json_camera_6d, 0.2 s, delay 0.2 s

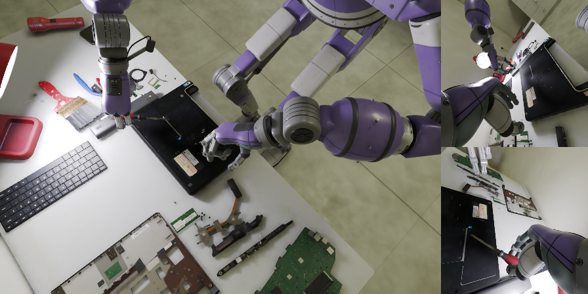R -244 -80 814, -14 36 92, 3 93 -36, 16, tips 15 30 124, 24 61 125, 6 61 125, -10 42 56. L 4 31 730, -32 71 63, 87 48 -10, 36, tips 15 -21 124, 24 -72 125, 7 -72 125, -10 -40 66. Base. Camera 788, 8 -45 -89
{"right": {"position": [-0.244, -0.080, 0.814], "rotation": [0.989, 0.025, 0.145, 0.030, 0.932, -0.362], "gripper": 0.016, "thumb": [0.015, 0.030, 0.124], "index": [0.024, 0.061, 0.125], "middle": [0.006, 0.061, 0.125], "ring": [-0.010, 0.042, 0.056]}, "left": {"position": [0.004, 0.031, 0.730], "rotation": [0.378, -0.516, 0.768, 0.870, 0.482, -0.104], "gripper": 0.036, "thumb": [0.015, -0.021, 0.124], "index": [0.024, -0.072, 0.125], "middle": [0.007, -0.072, 0.125], "ring": [-0.010, -0.040, 0.066]}, "base": [0.000, 0.000, 0.000]}

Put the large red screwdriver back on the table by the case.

{"right": {"position": [-0.248, -0.058, 0.809], "rotation": [0.957, 0.289, -0.008, -0.267, 0.874, -0.407], "gripper": 0.001, "thumb": [0.015, 0.050, 0.117], "index": [0.022, 0.052, 0.122], "middle": [0.006, 0.051, 0.121], "ring": [-0.010, 0.043, 0.056]}, "left": {"position": [0.004, 0.031, 0.730], "rotation": [0.378, -0.516, 0.768, 0.870, 0.482, -0.104], "gripper": 0.036, "thumb": [0.015, -0.022, 0.124], "index": [0.025, -0.072, 0.126], "middle": [0.007, -0.072, 0.125], "ring": [-0.010, -0.040, 0.066]}, "base": [0.000, 0.000, 0.000]}
